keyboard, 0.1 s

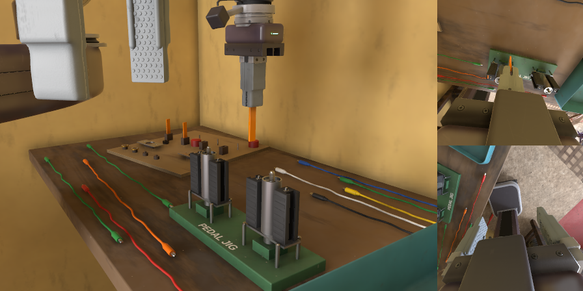R -69 16 256, 0 100 0, -29 0 -96, 94. L 57 91 660, 0 100 1, 60 1 -80, 3. Base. Camera 304, 0 25 97, 100 1 0

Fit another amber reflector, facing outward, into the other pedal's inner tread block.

L> r3 s23 x3
